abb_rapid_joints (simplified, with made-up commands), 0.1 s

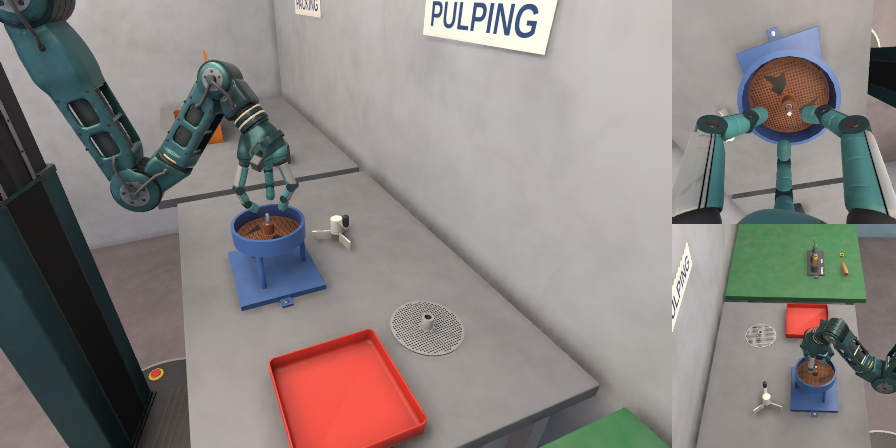R joints -6 7 136 -22 -106 -158, 404 -7 179, 1 1 -100, -87 49 0, 46, tips 0 -31 152, 27 16 152, -27 16 152. Torso joints 744. Camera 501 -715 548, 5 85 -52, 100 -7 -2
MoveAbsJ [-5.8,6.9,135.7,-22.3,-106.5,-158.3], v10, fine, tool0;
g_MoveTo 46.1;
Set_thumb [0.0,-30.8,152.4];
Set_index [27.3,15.8,152.0];
Set_middle [-27.4,15.8,152.0];
Set_torso [743.7];

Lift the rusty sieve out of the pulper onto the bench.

MoveAbsJ [-5.3,3.4,134.6,-22.5,-102.5,-156.7], v150, fine, tool0;
g_MoveTo 46.2;
Set_thumb [0.0,-30.6,152.5];
Set_index [28.1,16.0,151.8];
Set_middle [-28.3,16.1,151.8];
